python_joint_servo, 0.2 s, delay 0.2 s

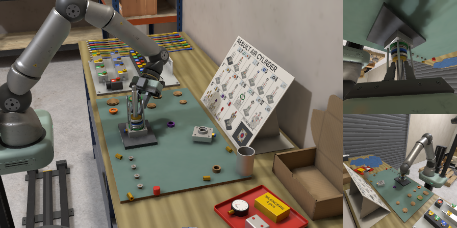R joints 4 32 7 100 -32 88 -28, 451 -97 974, -51 -51 -69, 71 -71 0, 24. Torso joints 488. Base. Camera 242 -1351 1667, 23 84 -49, 96 -27 -1
arm.servo_j([0.064, 0.561, 0.129, 1.746, -0.566, 1.532, -0.486])
arm.gripper.move(0.024)
torso.move(0.488)
base.move(0.000, 0.000, 0.000)

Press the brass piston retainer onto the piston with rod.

arm.servo_j([0.067, 0.561, 0.127, 1.755, -0.568, 1.523, -0.485])
